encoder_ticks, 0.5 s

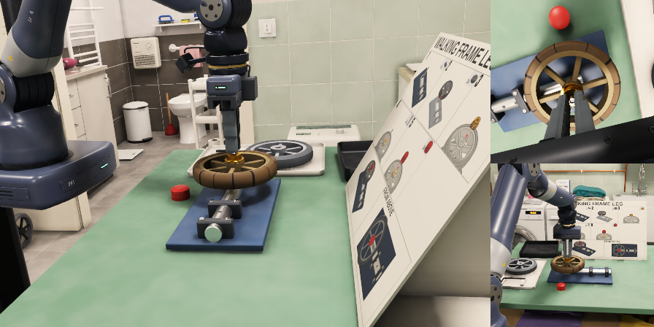R joints 10 44 69 0 69 162, 579 -89 954, -2 1 -100, -13 99 1, 9. Torso joints 497. Base. Camera 869 -825 1170, -33 89 -30, 94 32 -7
2160,2549,2829,2051,2827,3896,9,497,0,0,2048

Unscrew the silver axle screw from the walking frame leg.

2159,2548,2829,2049,2827,3313,0,497,0,0,2048
